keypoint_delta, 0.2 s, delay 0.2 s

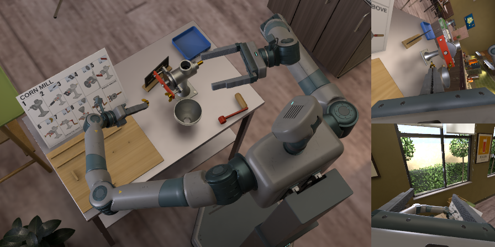R 122 1240 741, -97 9 -24, -21 27 94, 128. L -115 1771 875, 74 41 53, 47 -88 2, 3. Camera 1920, 3 91 41, 100 -4 0

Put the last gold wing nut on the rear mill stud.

R500500500 L499519560509425509523420516
